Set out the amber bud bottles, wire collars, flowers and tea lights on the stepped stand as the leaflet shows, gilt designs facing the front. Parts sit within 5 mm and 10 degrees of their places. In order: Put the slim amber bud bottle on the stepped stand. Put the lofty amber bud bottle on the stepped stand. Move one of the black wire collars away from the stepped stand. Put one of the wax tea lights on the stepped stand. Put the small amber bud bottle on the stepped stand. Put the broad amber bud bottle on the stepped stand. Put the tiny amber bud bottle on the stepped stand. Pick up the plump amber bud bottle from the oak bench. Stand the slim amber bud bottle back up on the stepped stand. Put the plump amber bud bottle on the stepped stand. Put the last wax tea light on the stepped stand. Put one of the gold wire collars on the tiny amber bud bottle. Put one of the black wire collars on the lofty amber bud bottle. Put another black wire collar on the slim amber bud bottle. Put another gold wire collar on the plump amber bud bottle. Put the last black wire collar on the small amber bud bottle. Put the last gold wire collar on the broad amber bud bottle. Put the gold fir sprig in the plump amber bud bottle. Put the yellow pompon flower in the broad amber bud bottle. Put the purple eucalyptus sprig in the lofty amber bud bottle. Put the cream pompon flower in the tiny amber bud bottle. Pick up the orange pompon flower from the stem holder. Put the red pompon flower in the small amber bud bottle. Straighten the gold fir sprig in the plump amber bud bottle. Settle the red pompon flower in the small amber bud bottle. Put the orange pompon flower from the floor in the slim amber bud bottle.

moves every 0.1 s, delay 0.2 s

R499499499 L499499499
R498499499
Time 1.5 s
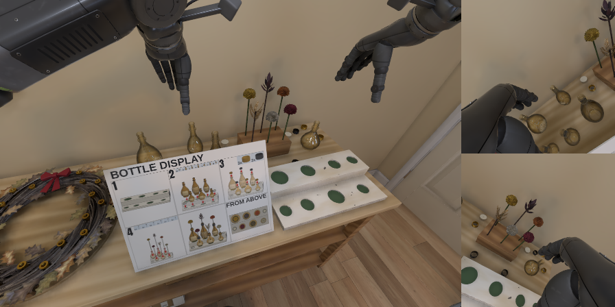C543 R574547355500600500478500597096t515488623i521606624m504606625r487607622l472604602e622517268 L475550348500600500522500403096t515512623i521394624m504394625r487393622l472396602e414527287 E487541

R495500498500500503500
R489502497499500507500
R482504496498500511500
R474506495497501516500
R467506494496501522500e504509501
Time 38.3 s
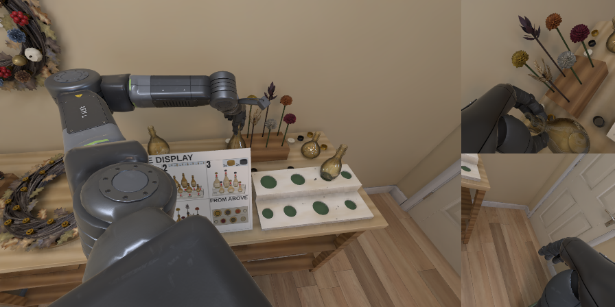C546 R630599187500600500566500575096t515488623i521606624m504606625r487607622l472604602e567573111 L508604379500600501468500405014t514466623i525438625m507437625r490457556l478459551e422552340 E553546

L525489494500520500500
L525490494499520500500t504477491i498512496
L525491494499520500500t504475490i498513496m500514494
L525492494500520500500
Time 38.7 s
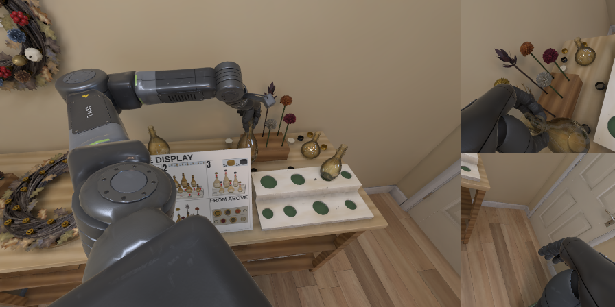C546 R630599187500600500566500575096t515488623i521606624m504606625r487607622l472604602e567573111 L518600376500600501443500418014t515467623i523438625m506437625r490457556l478459551e425553342 E553546

L525493493500520500500e513501509
L525495493500520500500e514500509
L525497494500520499500t503477491i498512496m499513494e515501509
L524499494500520499500e516503508
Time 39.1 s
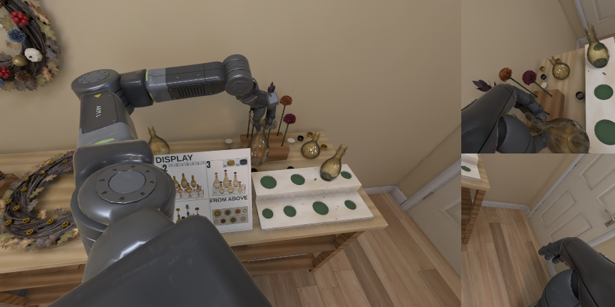C546 R630600187500600500566500575096t515488623i521606624m504606625r487607622l472604602e567573111 L528598373500600500422500437014t515467623i524438625m507437625r490457556l478459551e431555345 E553546

L524499494500520500500t503479492i498511496e516504508
L524500494500520500500m499512494e520503509
L525502493500520500500t503480492i498510496e522502509
L525503494500520499500m499512495e522504508
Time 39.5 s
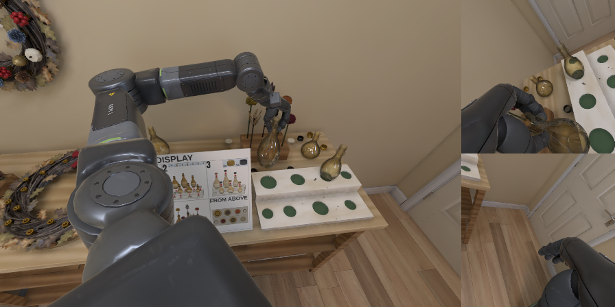C546 R630600187500600500566500575096t515488623i521606624m504606625r487607622l472604602e567573111 L538598371500600500408500462014t515467623i524438625m506437625r490457556l478459551e437556349 E553546

L525503493500520499500t503479492
L524505494500520500500t503476490i498512495m500513494
L524505494500520500500t504474489i498513495m500514493
L524506493500520500500t504473489i498515495m500516493
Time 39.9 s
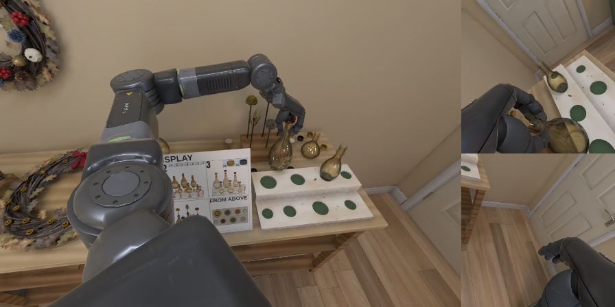C546 R629600187500600500566500575096t515488623i521606624m504606625r487607622l472604602e567573111 L547599368500600500401500489014t515467623i524438625m506438625r490457556l478459551e446557352 E553546

L524506493500519500500t504472488
L523506494500519500500
L521507494500518500500t504473489i497513495m498515493
L520508494500516499500t503476491i497511496m498514494
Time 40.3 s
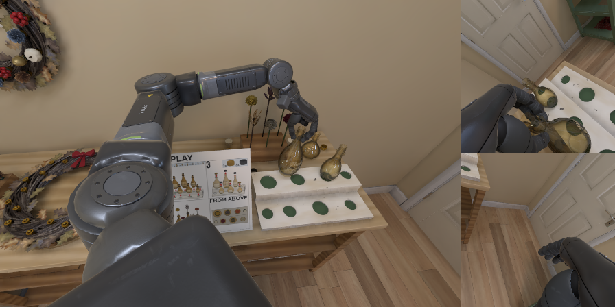C546 R629600187500600500566500575096t515488623i521606624m504606625r487607622l472604602e567573111 L557602366500600500401500517013t515467623i525439625m507438625r490457556l478459551e457560355 E553546

L517508495500514499500t503478492i497510496m499513494
L513507497500512500500t503480493m500511495
L509505498500509500500t503482494i497509497m500510496
L507504498500506500500t503482494m500509496
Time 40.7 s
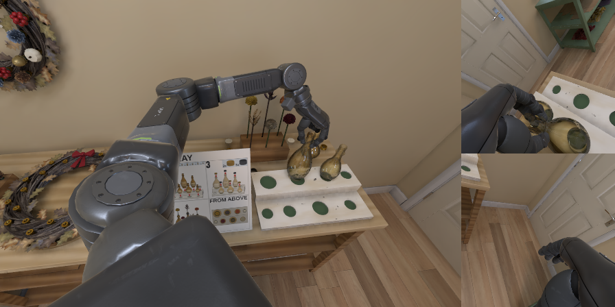C546 R629600187500600500566500575096t515488623i521606624m504606625r487607622l472604602e566573111 L565606363501600500408501538013t515467624i525439625m506439625r490457556l478459551e468563356 E553546

L504503499i498508497
L502501499500502500500i498509497
Lt503481494i498510497m500510496
Lt502479493
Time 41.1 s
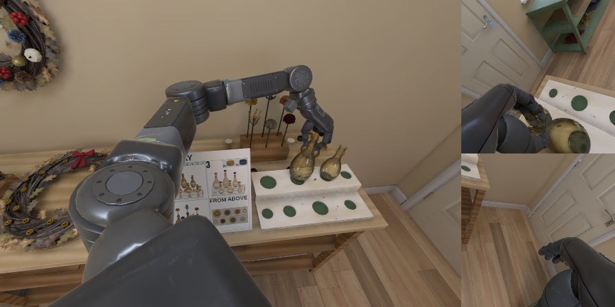C546 R629600187500600500566500575096t515488623i521606624m504606625r487607622l472604602e566573111 L568608363500600500411500545014t515468624i524438625m506439625r490457556l478459551e474565355 E553546

Li498511496m500511495
Lt502480493
Lt502482494i498510497m500510496
Lt502483494i499509497m500509496
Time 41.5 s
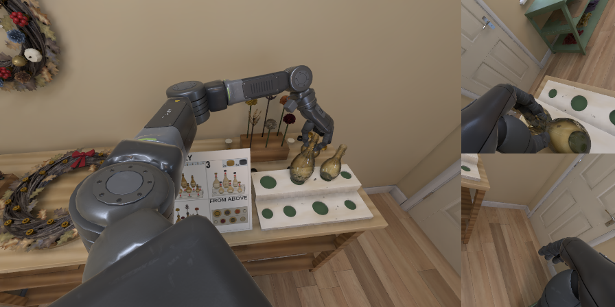C546 R629600187500600500566500575096t515488623i521606624m504606625r487607622l472604602e566573111 L568608363500600500411500546014t515467624i524438625m506438625r490457556l478459551e474565355 E553546

L499499500
L497499500t501484495
Lt501485495i498508497
Lm500508496
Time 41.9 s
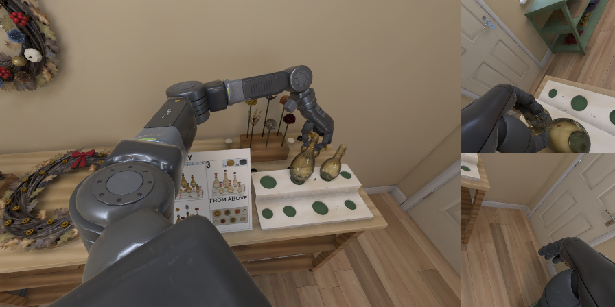C546 R629600187500600500566500575096t515488623i521606624m504606625r487607622l472604602e566573111 L568608363500600500411500546014t515467624i524438625m506438625r490457556l478459551e474565355 E553546

hold
hold
L500498500500499500500t502483494i498509497m500509496
L500498500500497500500t502482494m500510496
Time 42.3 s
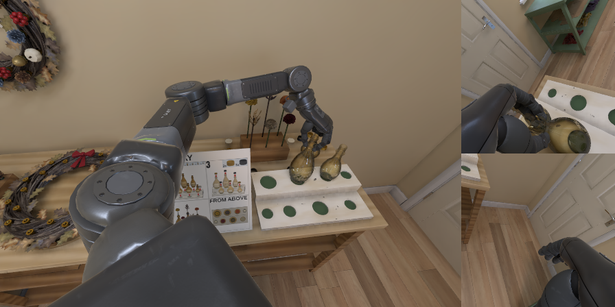C546 R629600187500600500566500575096t515488623i521606624m504606625r487607622l472604602e566573111 L567609363500600500411500546014t515467624i524438625m506438625r490457556l478459551e473565355 E553546

L501498501500495500500i498510497
L501498501500494500500e497494501
L502499501500494500500
L502501501500494500500
